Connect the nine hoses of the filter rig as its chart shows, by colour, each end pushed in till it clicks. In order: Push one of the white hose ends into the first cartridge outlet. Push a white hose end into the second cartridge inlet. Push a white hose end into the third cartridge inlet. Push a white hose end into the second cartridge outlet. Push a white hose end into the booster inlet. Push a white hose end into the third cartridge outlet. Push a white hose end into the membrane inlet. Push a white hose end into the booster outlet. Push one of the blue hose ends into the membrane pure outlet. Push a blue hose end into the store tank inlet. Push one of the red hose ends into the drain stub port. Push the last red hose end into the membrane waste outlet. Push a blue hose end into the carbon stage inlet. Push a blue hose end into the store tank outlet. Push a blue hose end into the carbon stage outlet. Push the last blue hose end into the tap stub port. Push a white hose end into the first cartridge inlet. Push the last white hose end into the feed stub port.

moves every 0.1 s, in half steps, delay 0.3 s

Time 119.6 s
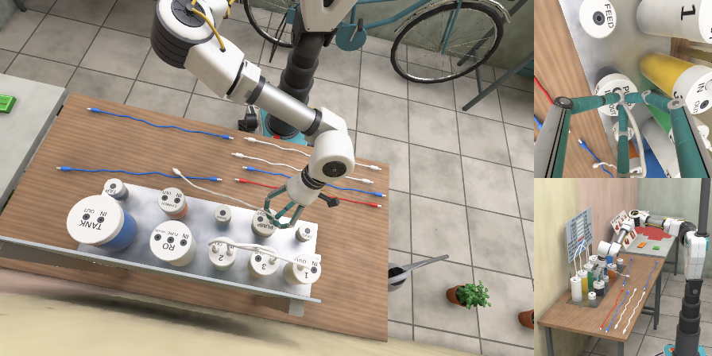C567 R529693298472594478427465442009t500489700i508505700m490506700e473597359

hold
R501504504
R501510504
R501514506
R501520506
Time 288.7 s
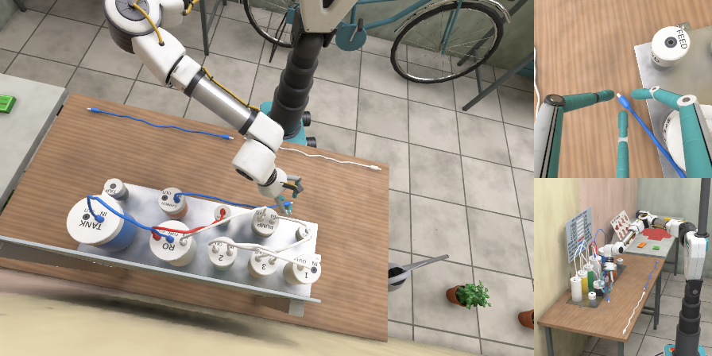C567 R542710317547588498428537441030t500479700i519510699m481511700e447609376

hold
R503510508500498498500
R504522515e500508502
R504534519500498496500e502512500
R506536515499498496500e504514499
R505536509e506520497
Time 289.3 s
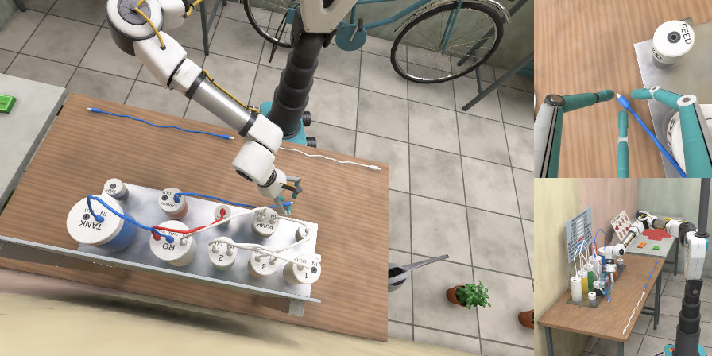C567 R543713317547588498428537442030t500479700i519510699m481511700e447611376

R506532503
R504526499
R504520499
R502510498500500500500
R502504500
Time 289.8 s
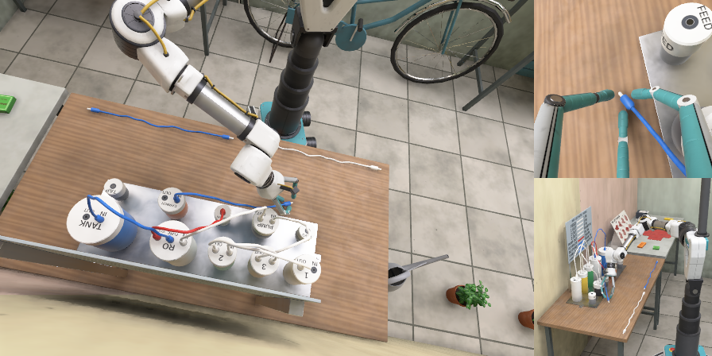C567 R544720319549587499429539441030t500479700i519510699m481511700e448613375

hold
hold
Rt500504500i497499500m502499500
Rt500506500i492496500m504498500
Rt500506500i495498500m504498500
Rt500506500i496498500m504498500
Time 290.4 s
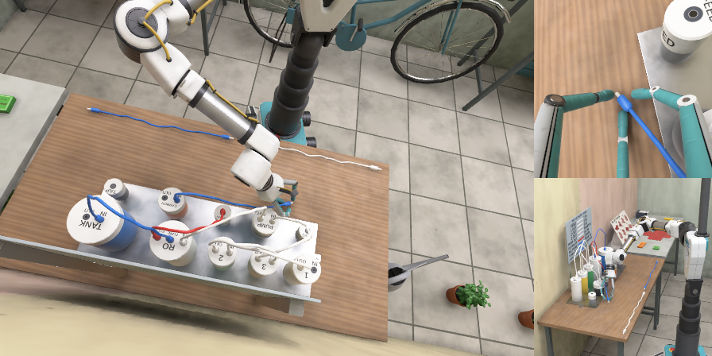C567 R544723319549587499430539441030t500479700i519510699m482511699e449615374

Ri497498500m504498500
Rm504498500
Rt500504498i495497498m504498498
Rt500511496i488493495m511493495
Rt500515494i482490492m517490492
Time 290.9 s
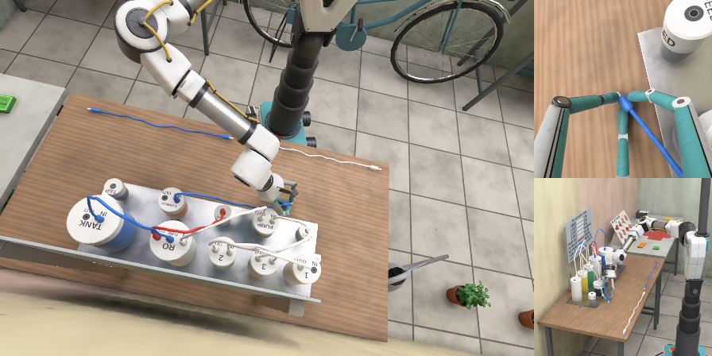C567 R544723319549587499430539441016t500487700i512507700m487508699e449615374

R502494502t500515494i481489491m519489492
R502490502t500515494i479488490m520489491
R502480502m521489491
R502472502i479489491
R502464502i478489491
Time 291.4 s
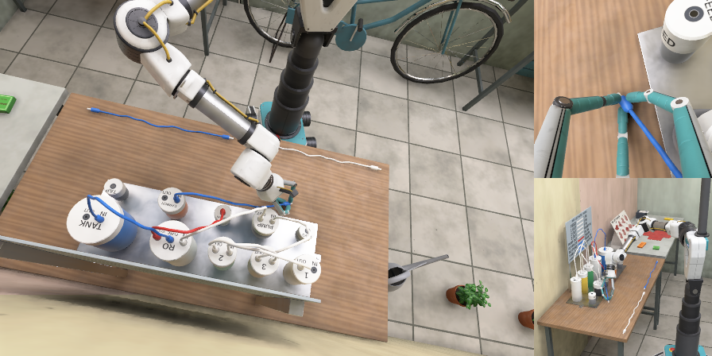C567 R544723319549587499430539441010t500491698i510506699m489506698e449615374

R502462502
R502470502
Rm522491491
Rt500510497i478493491m523490491
hold
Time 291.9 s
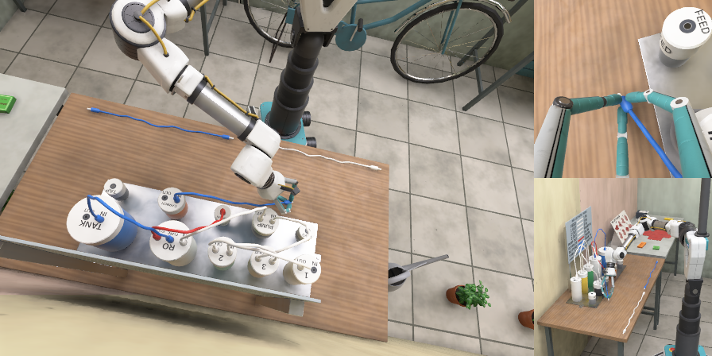C567 R544718319549587499430539441009t500492698i510505699m488505698e448613375

Ri477495490m523489490
hold
Ri476496491
R502500502
R502510502i475496490
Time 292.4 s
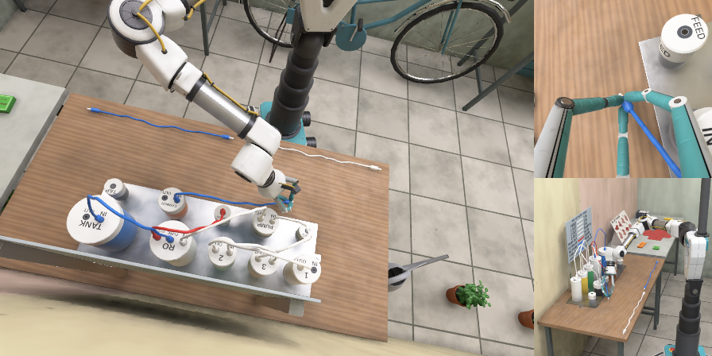C567 R544716319549587499430539441006t500495697i510503698m489507698e447612376

R502524502
R502532502
R502532502t500506498i482495493m518492493
R502522502t500502499i493499498m506497498
Rt500499500i501500500m499500500
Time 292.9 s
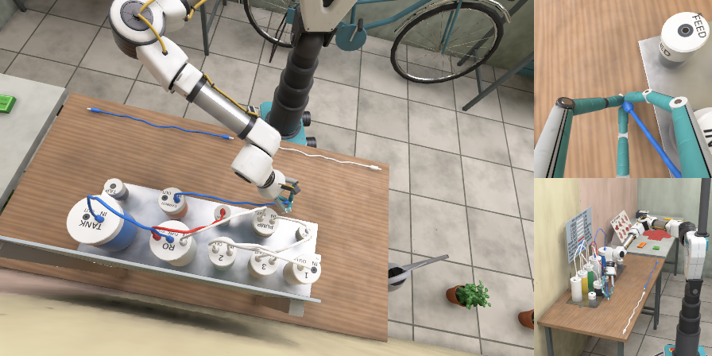C567 R544717319549587499430539441006t500495697i510504698m489507698e448613375

Rt500499500i501501500m499500500
Rt500498500i501501500m499501500
Rt500498500i501501500m499501500
Rt500491501i504503500m495503500
Rt500488501i507505500m493504500
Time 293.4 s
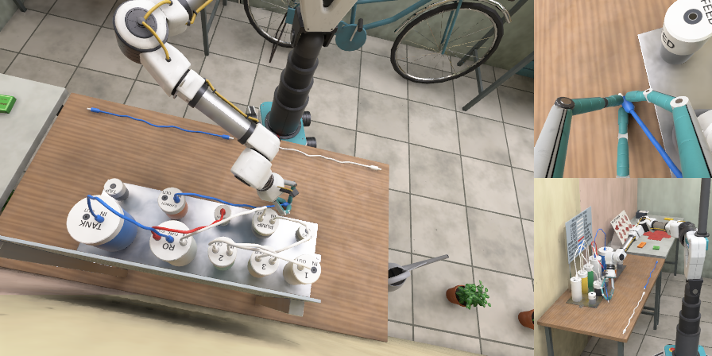C567 R544722319549587499430539441010t500494697i512505699m487508699e449615375

Rt500489501i505505500m495503500
Rt500494501m498501500
R502496502m501499500
R499486506t500499501i500500501
R497474508e491482505
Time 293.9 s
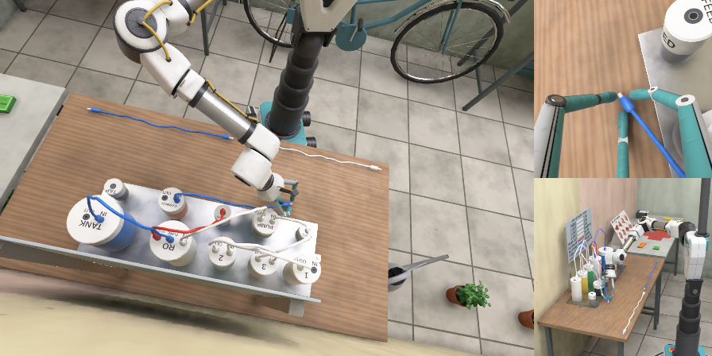C567 R544722319549587499430539441028t500482698i518509699m481512699e449615375

R495460505e489478507
R496452500
R497454492
R499462488
R499476488
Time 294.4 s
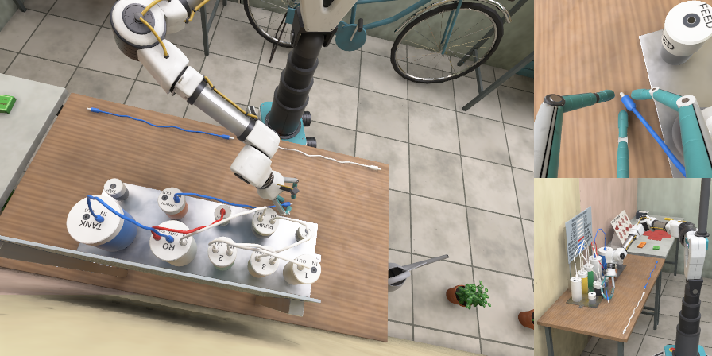C567 R543720319549587499430539441030t500479699i518510700m482511699e448613375

R501486494
hold
hold
hold
R503510508500502502500
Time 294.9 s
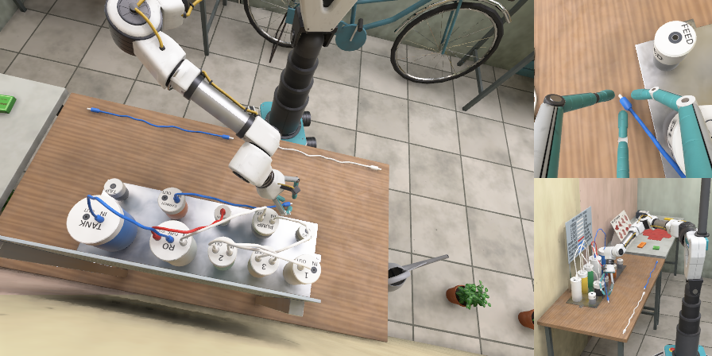C567 R543713317549587499430539441029t500479699i518510700m482511699e447611376

R504522515
R506532519500506504500
R506534515498506504500
R505534509
R504530502498504502500
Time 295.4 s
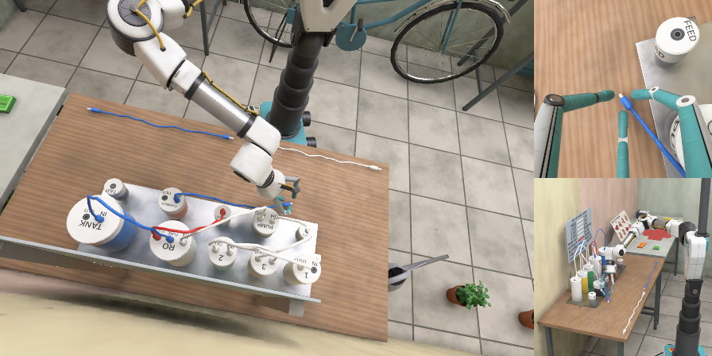C567 R543715318549587499429539441029t500479699i518510700m482511699e447611376

R504526499
R504518497
R502510498
R502504500
hold
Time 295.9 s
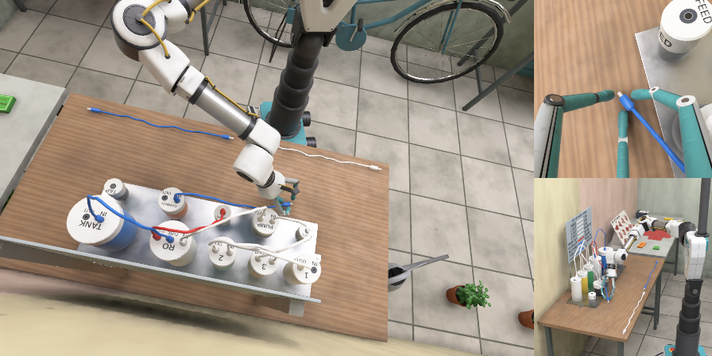C567 R544722319547588496426537443029t500479699i518510700m482511699e448614375

hold
Rt500505500i495497500m504498501
Rm509495501
Rt500505500i495497499m504498500
Rt500505500i495497500m505497500
Rt500502500i497498499m503498499
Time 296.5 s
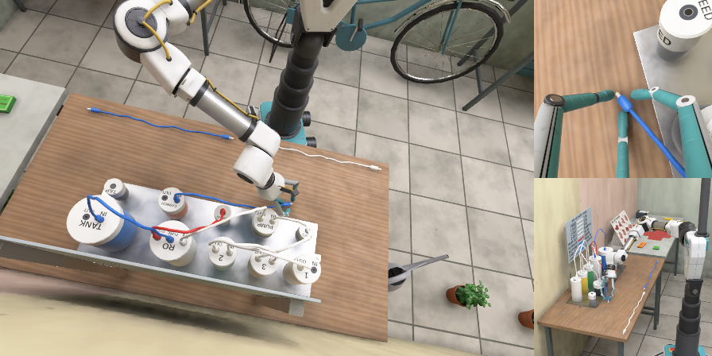C567 R544723318547588496426537443028t500480699i517510700m482510699e449615375

Rt500506498i491495497m511494497
Rt500512495i483491492m518490492
Rt500516493i479489490m522488490
R502496502i478489490
R502492502t500514495
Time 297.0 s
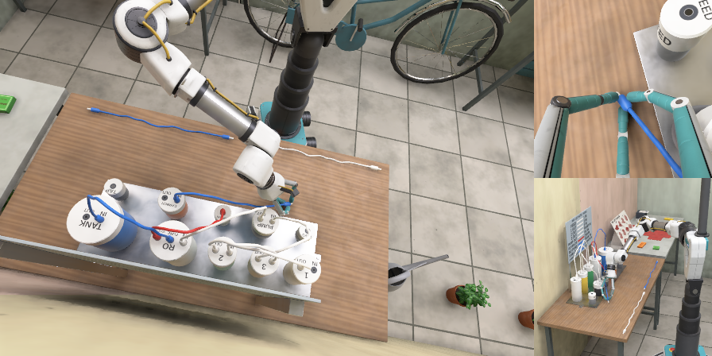C567 R544723318547588496426537443013t500486699i511506699m489506700e449615375

R502484502m521489490
R502476502
R502468502m522489490e496482501
R502462502
R502464502
